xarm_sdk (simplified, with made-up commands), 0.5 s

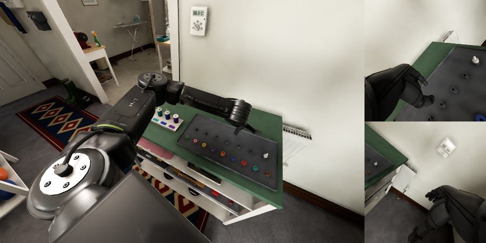R 376 -428 283, 0 0 -100, 100 0 0, 81, tips 13 -10 103, 18 89 104, 3 90 105, -11 90 102, -24 88 86. L 562 67 120, 4 0 -100, -100 6 -4, 15, tips 13 -20 105, 13 -59 105, 6 -37 62, -8 -34 55, -18 -33 50. Base. Head 38 46. Camera 117 48 556, 55 43 -72, 61 -79 0
right.set_servo_cartesian([375.8, -428.2, 282.8, -179.9, -0.1, 90.0])
right.set_gripper_position(850)
right.move_thumb(12.5, -10.4, 103.3)
right.move_index(17.8, 89.0, 104.3)
right.move_middle(3.3, 89.6, 105.3)
right.move_ring(-10.5, 89.9, 102.2)
right.move_little(-23.7, 87.8, 85.8)
left.set_servo_cartesian([561.7, 66.7, 119.6, -177.5, 0.1, -93.6])
left.set_gripper_position(162)
left.move_thumb(12.9, -19.7, 104.5)
left.move_index(12.9, -58.8, 105.5)
left.move_middle(5.6, -36.6, 62.2)
left.move_ring(-8.1, -34.2, 55.2)
left.move_little(-17.7, -33.0, 50.0)
base.move(0.0, 0.0, 0.0)
head.move(37.8, 45.8)

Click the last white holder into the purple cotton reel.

right.set_servo_cartesian([375.6, -427.9, 282.5, -179.9, -0.1, 90.0])
left.set_servo_cartesian([584.0, -67.9, 115.3, -177.4, -0.3, -101.1])
left.set_gripper_position(166)
left.move_thumb(13.1, -19.7, 104.6)
left.move_middle(5.6, -36.6, 62.3)
left.move_little(-17.5, -33.0, 50.1)
base.move(0.0, 0.1, 0.0)
head.move(37.7, 45.8)
